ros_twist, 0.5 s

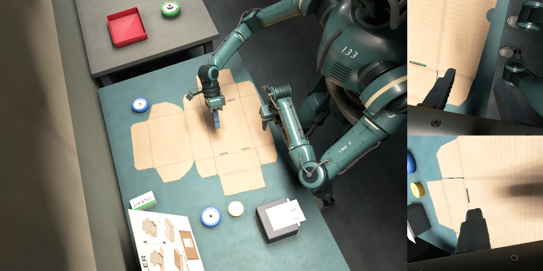R 497 -79 86, 9 61 -79, 1 -79 -61, 0. L 294 -6 83, 6 0 -100, -100 8 -6, 55. Base. Camera 636 627 1290, -6 -49 -87, -95 28 -10

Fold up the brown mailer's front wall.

right_twist: {linear: {x: -0.001, y: 0.002, z: -0.005}, angular: {x: 0.03, y: 0.08, z: -0.06}}
right_gripper: {position: 0.000}
left_twist: {linear: {x: -0.003, y: -0.008, z: -0.005}, angular: {x: 0.00, y: -0.02, z: -0.04}}
left_gripper: {position: 0.055}
cmd_vel: {linear: {x: 0.000, y: 0.000}, angular: {z: 0.000}}
